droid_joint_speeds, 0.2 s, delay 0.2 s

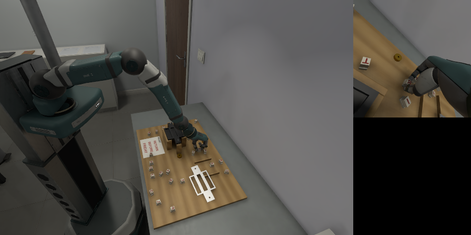R joints -18 70 85 -12 -7, 655 203 39, 3 -7 -100, 92 40 0, 6, tips 15 31 125, 16 60 125, 7 43 73. Torso joints 790. Base. Camera 667 -475 773, -17 77 -61, 98 22 1

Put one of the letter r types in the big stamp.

[-0.13, -0.63, 0.71, -0.08, 0.02, 0.97, 0.000, 0.000, 0.000, 0.000, 0.000, 0.000, 0.000, 0.000, 0.000, -0.001, 0.000, 0.000, 0.00]
